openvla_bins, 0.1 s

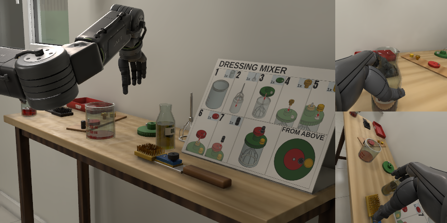R -102 -67 1178, 0 96 29, 5 -29 96, 81, tips 13 -10 103, 18 89 104, 3 90 105, -11 90 102, -24 88 86. L -521 -50 1741, 60 73 -32, -73 35 -58, 37, tips 15 -9 104, 18 -57 105, 4 -60 105, -11 -63 102, -23 -60 91. Base. Camera 394, 1 -98 -21

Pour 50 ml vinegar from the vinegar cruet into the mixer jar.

128 128 128 128 128 128 255 128 128 128 128 128 128 128 128 128 128 128 128 128 128 128 129 130 128 128 128 128 69 128 128 128 128 128 128 128 128 128 128 128 128 128 128 128 128 128 128
